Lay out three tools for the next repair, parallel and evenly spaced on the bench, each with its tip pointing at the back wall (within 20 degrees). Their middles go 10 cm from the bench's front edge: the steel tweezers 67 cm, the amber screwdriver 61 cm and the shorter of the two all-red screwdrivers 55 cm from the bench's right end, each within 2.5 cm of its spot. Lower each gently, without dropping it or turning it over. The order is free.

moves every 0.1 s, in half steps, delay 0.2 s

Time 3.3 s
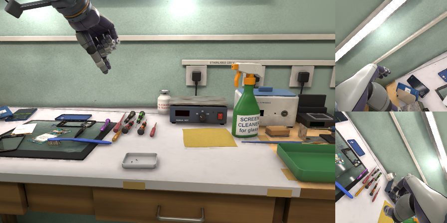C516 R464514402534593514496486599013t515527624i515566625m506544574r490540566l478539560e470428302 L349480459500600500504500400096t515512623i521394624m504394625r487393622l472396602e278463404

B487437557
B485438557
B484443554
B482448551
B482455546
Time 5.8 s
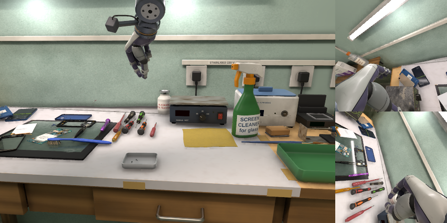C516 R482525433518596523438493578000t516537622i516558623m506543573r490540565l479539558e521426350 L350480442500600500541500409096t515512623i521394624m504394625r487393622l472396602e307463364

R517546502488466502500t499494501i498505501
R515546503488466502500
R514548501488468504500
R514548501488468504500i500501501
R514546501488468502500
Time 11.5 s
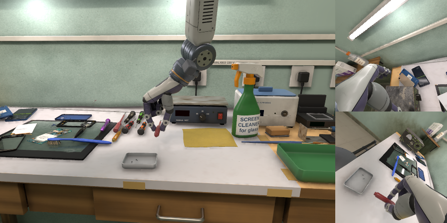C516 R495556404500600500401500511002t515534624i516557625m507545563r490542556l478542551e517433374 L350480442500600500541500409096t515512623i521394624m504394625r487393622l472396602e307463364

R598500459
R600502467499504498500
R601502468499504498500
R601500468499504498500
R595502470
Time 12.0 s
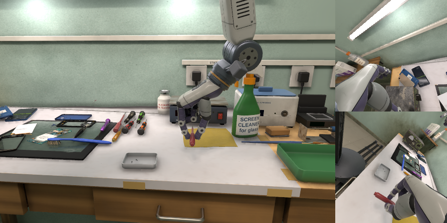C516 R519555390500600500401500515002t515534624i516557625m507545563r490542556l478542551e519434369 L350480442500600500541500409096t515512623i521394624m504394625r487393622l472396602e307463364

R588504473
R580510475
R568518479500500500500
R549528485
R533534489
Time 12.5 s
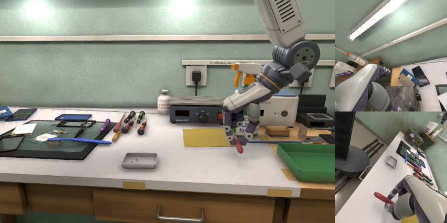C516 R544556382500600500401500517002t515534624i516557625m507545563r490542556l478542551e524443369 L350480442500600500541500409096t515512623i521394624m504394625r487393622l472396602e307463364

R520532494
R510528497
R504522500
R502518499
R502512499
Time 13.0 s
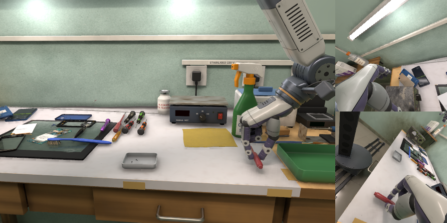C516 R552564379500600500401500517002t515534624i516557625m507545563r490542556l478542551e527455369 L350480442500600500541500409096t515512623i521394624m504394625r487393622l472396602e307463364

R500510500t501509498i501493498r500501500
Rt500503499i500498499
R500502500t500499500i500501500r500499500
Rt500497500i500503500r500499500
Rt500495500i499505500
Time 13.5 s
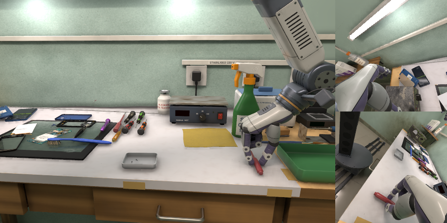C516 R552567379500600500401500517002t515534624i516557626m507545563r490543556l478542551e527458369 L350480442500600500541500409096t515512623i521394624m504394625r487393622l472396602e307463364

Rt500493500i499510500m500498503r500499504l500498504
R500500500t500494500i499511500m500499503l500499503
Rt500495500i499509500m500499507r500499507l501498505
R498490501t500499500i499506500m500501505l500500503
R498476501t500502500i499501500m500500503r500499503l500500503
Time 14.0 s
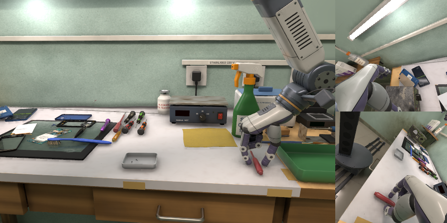C516 R552567379500600500401500517013t515526624i515566625m507544565r490541559l478541554e527458369 L350480442500600500541500409096t515512623i521394624m504394625r487393622l472396602e307463364

R490460503i500497500m500500502r500500502l500500502
R476452506i500496500m500500502r500500502
R451456515m500500502
R426470524i500498500m500500502r500500501l501500501
R410484530500498500500m499500502
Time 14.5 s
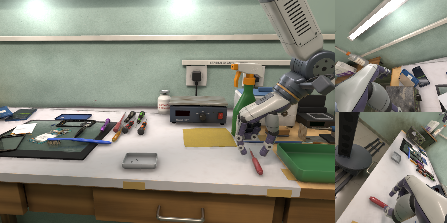C516 R550560380500600500401500517014t515527624i515568625m507544571r490540565l478540558e526449369 L350480442500600500541500409096t515512623i521394624m504394625r487393622l472396602e307463364

R399494532m499500502
R395498533500496500500l500499501
R394498532m500500501
R397500533499498503500
R395500533499496503500
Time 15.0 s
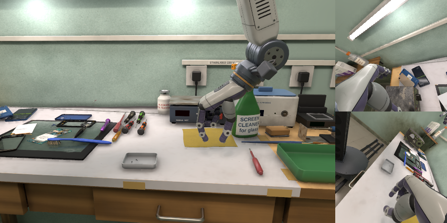C516 R526556388501600500401501515013t515527624i515567625m506543574r490540566l479540559e520435369 L350480442500600500541500409096t515512623i521394624m504394625r487393622l472396602e307463364

R396500535
R399502541500496500500
R403504548
R406506557501498502500
R415510562501496502500
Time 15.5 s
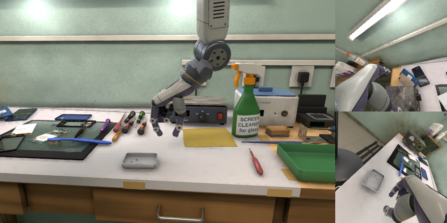C516 R498556397501600499401501512013t515527624i515567625m506543574r490540566l479539560e517432372 L350480442500600500541500409096t515512623i521394624m504394625r487393622l472396602e307463364

R421510560
R429508558501498502500
R436508555503498501500
R444506548e476516540
R451506540500498500500e475514538
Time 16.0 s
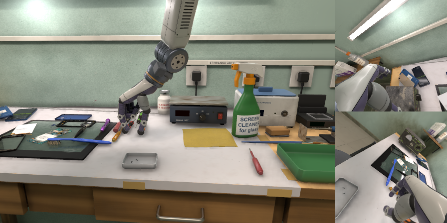C516 R475558413500600499400500509013t515527624i515567625m506543574r490540566l479539560e513437382 L350480442500600500541500409096t515512623i521394624m504394625r487393622l472396602e307463364

R459504533500498500500e481510528
R469504526501498502500e486510521
R480502518
hold
hold
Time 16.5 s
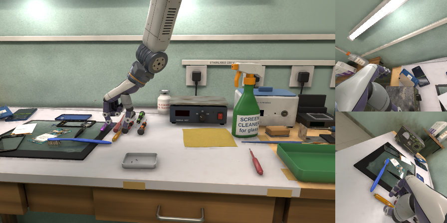C516 R463560424501600499400501507013t515527624i515567625m506543574r490540566l479539560e508441391 L350480443500600500541500409096t515512623i521394624m504394625r487393622l472396602e307463364

R499502498
R500512500
R500522500
R500526500
R502522499503500501500
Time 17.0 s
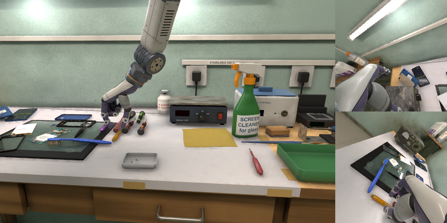C516 R462561424500600499400500507013t515527624i515567625m506543574r490540566l479539560e507442392 L350480442500600500541500409096t515512623i521394624m504394625r487393622l472396602e307463364

R500518500
R500514500
R498512501
R500510500
hold
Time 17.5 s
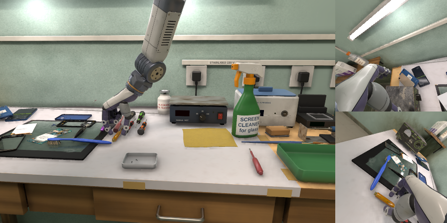C516 R462566425500600501400500507013t515527624i515567625m506543574r490540566l479539560e509448393 L350480442500600500541500409096t515512623i521394624m504394625r487393622l472396602e307463364

R500504500
Rt500505499i501495499m500500499r500500499l500500499
Rt500509498i501491498m500500497r500500497l501500497
Rt501511498i502491498
R500502500t501509498i501493498m500500497r500500497l501501497
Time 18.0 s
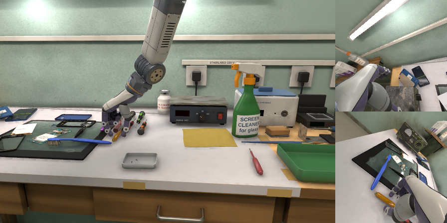C516 R462567425500600501400500507013t515527624i515566625m506543574r490540566l478539559e509449394 L350480442500600500541500409096t515512623i521394624m504394625r487393622l472396602e307463364

R500498500t501506499m500500497r500500497l501501497
Ri500495499m500500497
Rt500505499m500500497r500500497l500500498
Rt500506498i500494498m500500497l500500498
Rt500507498i501493498m500500497r500501497l500500498
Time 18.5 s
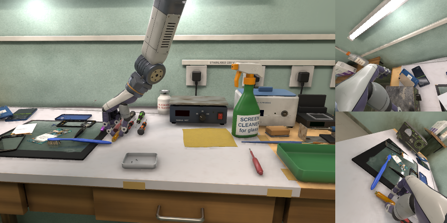C516 R462567425500600501400500507001t516535623i516559624m506543569r490540561l479540555e509449393 L350480442500600500541500409096t515512623i521394624m504394625r487393622l472396602e307463364

Rm500500497l500501498
Rt501507498m500501498
R500492500t501508498m500501498r500501499
R500484500m500501499l500501499
R500476500
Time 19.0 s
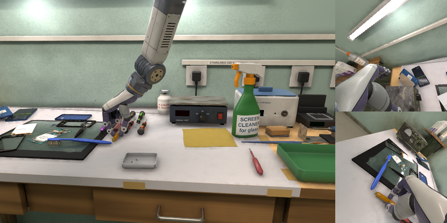C516 R462567425500600501400500507001t515535623i516558624m506544564r490541557l479541552e509449393 L350480442500600500541500409096t515512623i521394624m504394625r487393622l472396602e307463364

R502470499i501493498r499501499
R500466500
R500466500
R500478500
hold
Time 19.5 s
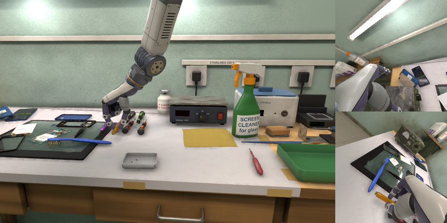C516 R462561425500600501400500507001t515535623i516559624m506544563r490542556l478542551e508442392 L350480442500600500541500409096t515512623i521394624m504394625r487393622l472396602e307463364

hold
hold
R519500485
R539498468500502500500
R554496453
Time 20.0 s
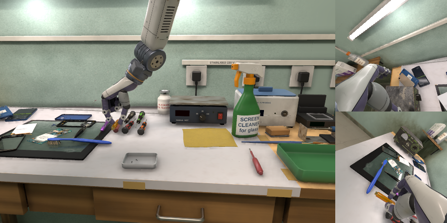C516 R462558425500600501400500507001t515535623i516559624m506544563r490542556l478542551e508440391 L350480442500600500541500409096t515512623i521394624m504394625r487393622l472396602e307463364

R566494442500502500500
R577494436499502498500
R584494432497504499500
R588496432
R590498436499502498500
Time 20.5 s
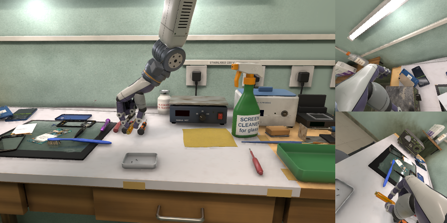C516 R477557412500600501400500509001t515535623i516559624m506544563r490542556l478542551e515436380 L350480442500600500541500409096t515512623i521394624m504394625r487393622l472396602e307463364

R595498440499502498500
R600498446499504498500
R602498452
R602500457497502499500
R597502461497502499500
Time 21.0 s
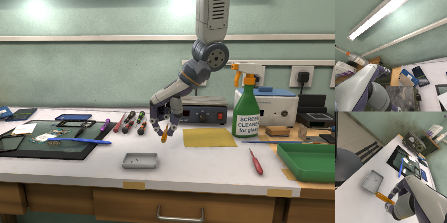C516 R502556395500600501401500512001t515535623i516559624m506544563r490542556l478542551e518432369 L350480442500600500541500409096t515512623i521394624m504394625r487393622l472396602e307463364

R594502463
R584508466
R573516470
R556528477
R537534485
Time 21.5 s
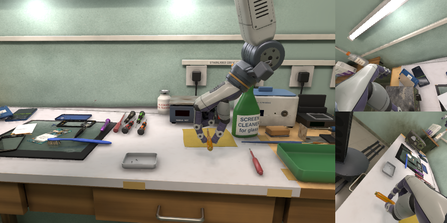C516 R528556384500600500401500513001t515535623i516559624m506544563r490542556l478542551e522436367 L350480442500600500541500409096t515512623i521394624m504394625r487393622l472396602e307463364

R522534490
R513528495
R506524499
R502518499
R502514499
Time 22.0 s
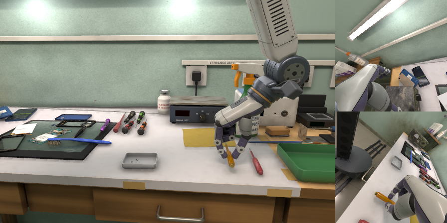C516 R537564380500600499401500513001t515535623i516559624m506544563r490542556l478542551e525446368 L350480442500600500541500409096t515512623i521394624m504394625r487393622l472396602e307463364

R502510499t501506498i501494498r500501500
Rt500502500i500498500
Rt500499500i500501500r500499500
R500500500t500497500i500503500r500499500
Rt500497500i500503500
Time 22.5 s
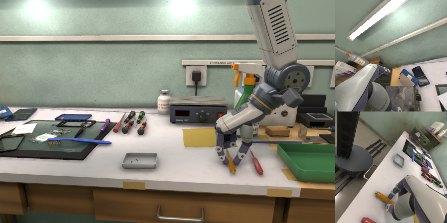C516 R538567380500600499401501513002t515534624i516559624m506544563r490542556l478542551e526449368 L350480442500600500541500409096t515512623i521394624m504394625r487393622l472396602e307463364

hold
Rt500498500m500500501r500500501l500500501
R498498501
R498484501
R495468503t500498500i499502500m500499503r500500502l500500501
R483456507i499503501m500498504r500500504l501498505
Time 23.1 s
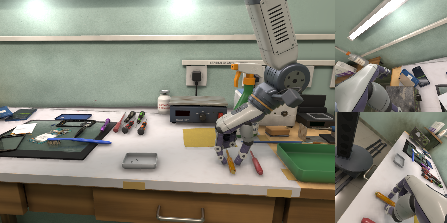C516 R538567380500600499401501513007t515531624i516562624m506544564r490541557l478542551e526449368 L350480442500600500541500409096t515512623i521394624m504394625r487393622l472396602e307463364

R468454513t500498501m500499507r500499503l500499504
R443462526i500502501r500497504
R420478536t500499501m500500504r500498503l500500502
R406492541m500500502r500500502
R401500544501498502500m500500502r500500502
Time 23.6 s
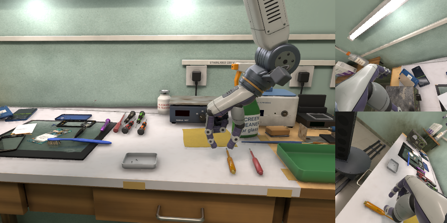C516 R531557383501600500401501513011t514528624i515566626m507543570r490540561l478540556e522438367 L350480442500600500541500409096t515512623i521394624m504394625r487393622l472396602e307463364

R398502546501496502500r500500502l501500501
R399502545500496500500m500501502r500500502l501500501
R399502545500496500500r500501501l500500501
R399504545r500501501
R399504545501496502500l500499501e486508533
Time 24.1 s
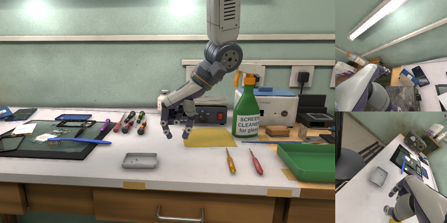C516 R504557395501600499401501511012t514528625i515566626m507543573r490539565l479540558e519433370 L350480442500600500541500409096t515512623i521394624m504394625r487393622l472396602e307463364

R398502546
R399502545500496500500
R399502545
R399502545501498502500
R400502547501496502500
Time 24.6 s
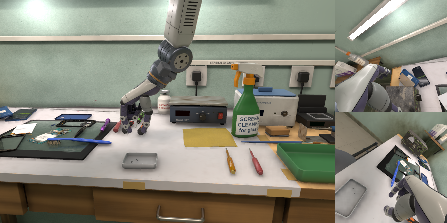C516 R477557408501600499400501507012t514528625i515566626m507543574r490540566l478539559e515435379 L350480442500600500541500409096t515512623i521394624m504394625r487393622l472396602e307463364

R404502545
R407500543503498501500
R417500540503498501500
R426500535501496502500
R436500530
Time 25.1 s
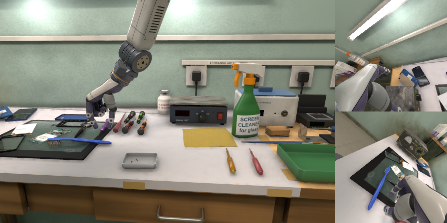C516 R451558419501600499400501505012t514528625i515566626m507543574r490540566l478539559e504440394 L350480443500600500541500409096t515512623i521394624m504394625r487393622l472396602e307463364

R445500525
R456500519
R466500516501498502500
R481500508
R495500503
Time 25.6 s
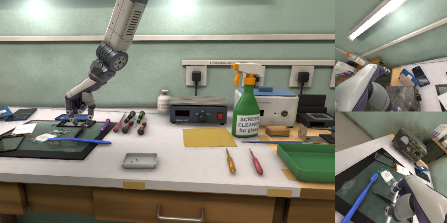C516 R434559427501600499400501503012t514528625i515566626m507543574r490540566l478539559e493442404 L350480442500600500541500409096t515512623i521394624m504394625r487393622l472396602e307463364

hold
hold
R500512500
R500524500502500499500
R502528499
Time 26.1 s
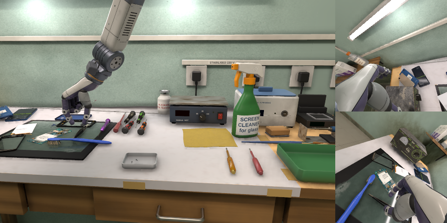C516 R432559428500600499400500502012t514528625i515566626m507543574r490540566l478539559e491442405 L350480442500600500541500409096t515512623i521394624m504394625r487393622l472396602e307463364

R502524499
R503518501
R501514502
R500512500
R500510500
